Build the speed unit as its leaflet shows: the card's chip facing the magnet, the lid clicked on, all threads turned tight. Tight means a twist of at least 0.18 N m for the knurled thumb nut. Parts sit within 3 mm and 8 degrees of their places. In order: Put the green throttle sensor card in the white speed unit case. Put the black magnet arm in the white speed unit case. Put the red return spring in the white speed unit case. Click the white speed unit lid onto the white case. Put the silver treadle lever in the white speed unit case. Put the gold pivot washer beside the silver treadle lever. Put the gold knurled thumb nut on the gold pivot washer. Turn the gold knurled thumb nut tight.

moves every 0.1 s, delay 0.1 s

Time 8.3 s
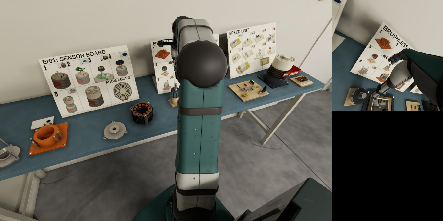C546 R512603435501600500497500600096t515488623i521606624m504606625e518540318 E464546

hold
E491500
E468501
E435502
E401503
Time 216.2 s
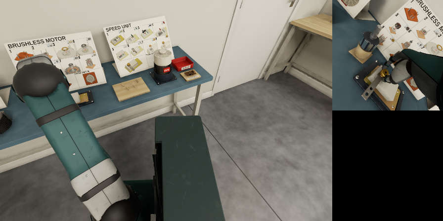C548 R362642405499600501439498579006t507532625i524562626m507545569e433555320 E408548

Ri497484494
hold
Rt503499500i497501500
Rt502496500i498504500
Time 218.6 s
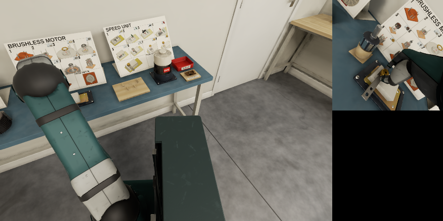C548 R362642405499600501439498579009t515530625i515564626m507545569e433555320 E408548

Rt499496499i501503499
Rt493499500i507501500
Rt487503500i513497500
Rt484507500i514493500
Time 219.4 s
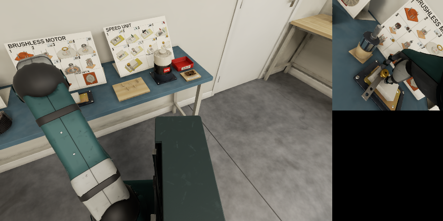C548 R362642405499600501439498579003t500534624i530560625m507545569e433555320 E408548

Rt514509499i494489496
Rt514509499i494489496
Rt515510497i494489495
Rt514512496i494488494
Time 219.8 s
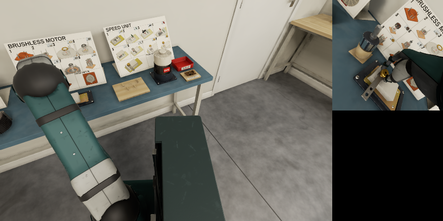C548 R362642405499600501439498579002t504534625i527558626m507545569e433555320 E408548

R500500499t513514495i493487494
Rt513515494
Ri495485494
Rt511517494i497484494
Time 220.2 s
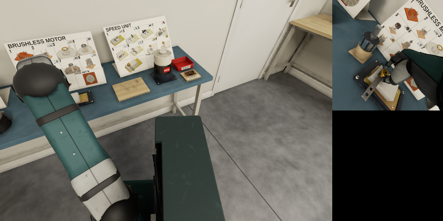C548 R362642405499600501439498579007t509531625i521562626m507545569e433555320 E408548

Ri499484495
Rt503499500i498502500
Rt501496500i499505500
Rt500495500
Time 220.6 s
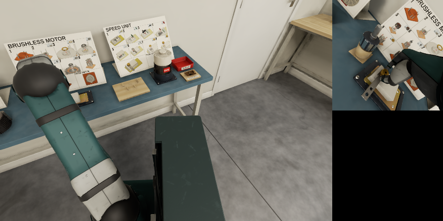C548 R362642405499600501439498579010t516530624i515564626m507545569e433555320 E408548

Rt495497500i504502500
Rt489501500i511499500
Rt485506500i515495500
Rt487508500i513493500
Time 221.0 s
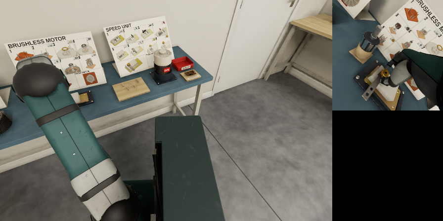C548 R362642405499600501439498579015t511526625i519568626m507545569e433555320 E408548

Rt496510499i505491499
Rt506513498i496487497
Rt512516497i491484495
Rt515510499i493488496
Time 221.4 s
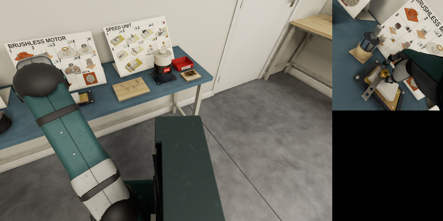C548 R362642405499600501439498579001t501536624i530558625m507545569e433555320 E408548

Ri494489496
Rt514510498i494489495
Rt513512497
Rt513513495i493487494
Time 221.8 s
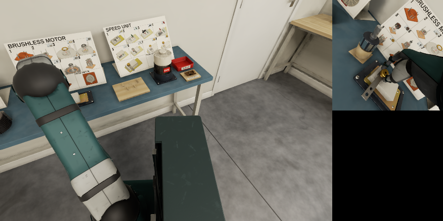C548 R362642405499600501439498579003t505534625i527559626m507545569e433555320 E408548

Rt514514495
Rt513516494i494486494
Rt511517494
Rt509518494
